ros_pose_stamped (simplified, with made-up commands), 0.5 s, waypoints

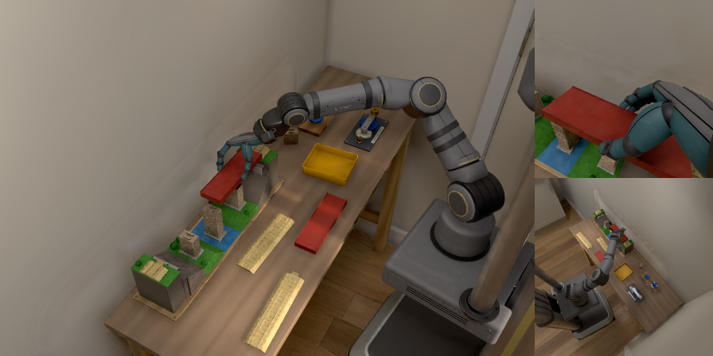R 560 298 148, -9 54 -83, 99 15 -1, 53, tips 13 7 104, 18 72 105, 3 72 105. Base. Camera -119 992 1095, 45 -54 -71, -78 -62 -2
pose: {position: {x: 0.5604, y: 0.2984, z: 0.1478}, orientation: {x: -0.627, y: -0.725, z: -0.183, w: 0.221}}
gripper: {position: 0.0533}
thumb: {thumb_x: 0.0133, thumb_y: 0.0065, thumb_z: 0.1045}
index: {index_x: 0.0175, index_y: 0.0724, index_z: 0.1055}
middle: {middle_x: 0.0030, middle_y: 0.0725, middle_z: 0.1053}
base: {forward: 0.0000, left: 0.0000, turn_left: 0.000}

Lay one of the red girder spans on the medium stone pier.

pose: {position: {x: 0.5625, y: 0.2969, z: 0.1340}, orientation: {x: -0.624, y: -0.724, z: -0.191, w: 0.223}}
gripper: {position: 0.0384}
thumb: {thumb_x: 0.0133, thumb_y: 0.0196, thumb_z: 0.1035}
index: {index_x: 0.0174, index_y: 0.0647, index_z: 0.1054}
middle: {middle_x: 0.0032, middle_y: 0.0670, middle_z: 0.1050}
